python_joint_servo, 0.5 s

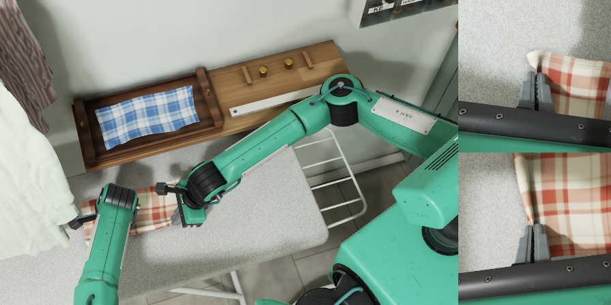R joints 76 -11 -97 75 -113 59 23, 530 289 895, 19 38 -90, 92 -39 3, 2. L joints 90 61 -112 98 -115 73 -68, 602 467 895, 17 31 -93, 92 -39 4, 2. Torso joints 675. Base. Camera -41 532 2311, 40 -29 -87, -59 -81 0
right.servo_j([1.334, -0.184, -1.699, 1.305, -1.980, 1.028, 0.407])
right.gripper.move(0.002)
left.servo_j([1.576, 1.073, -1.954, 1.713, -2.005, 1.273, -1.187])
left.gripper.move(0.002)
torso.move(0.675)
base.move(0.000, 0.000, 0.000)

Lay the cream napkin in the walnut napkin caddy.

right.servo_j([1.457, -0.152, -1.634, 1.324, -1.921, 1.114, 0.353])
right.gripper.move(0.003)
left.servo_j([1.661, 1.045, -1.874, 1.687, -1.933, 1.351, -1.229])
left.gripper.move(0.003)
